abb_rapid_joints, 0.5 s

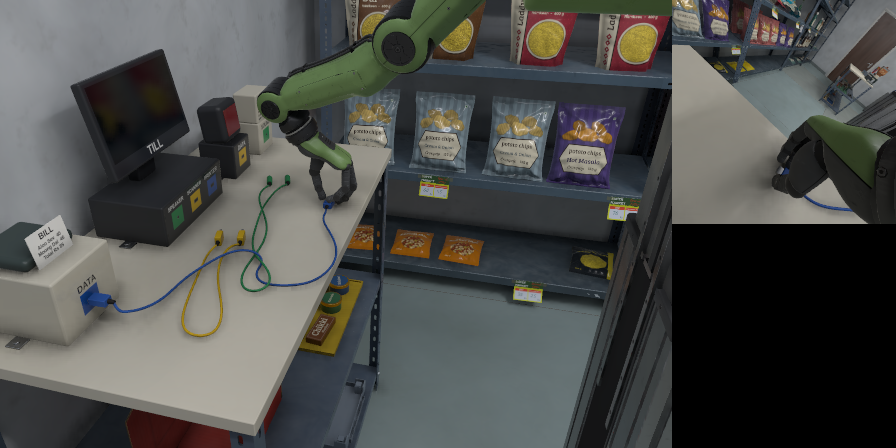R joints 34 16 31 -97 156, 431 -365 19, 7 1 -100, -98 -19 -7, 19, tips 16 31 124, 21 65 125, 4 65 125, -11 46 117. Torso joints 869. Base. Camera 160 647 539, 22 -84 -49, -97 -25 0
MoveAbsJ [34.1,15.7,31.0,-96.9,156.5], vmax, fine, tool0;
g_MoveTo 18.6;
Set_thumb [15.9,31.3,124.4];
Set_index [21.5,65.0,125.0];
Set_middle [3.9,64.7,125.3];
Set_ring [-10.7,46.4,116.7];
Set_torso [869.5];
Set_base [0.0,0.0,0.0];

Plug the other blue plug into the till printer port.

MoveAbsJ [36.8,15.5,25.9,-96.0,161.0], vmax, fine, tool0;
g_MoveTo 18.2;
Set_thumb [16.1,31.8,124.3];
Set_index [21.4,64.9,125.0];
Set_middle [4.4,64.8,125.2];
Set_ring [-13.4,50.4,117.7];
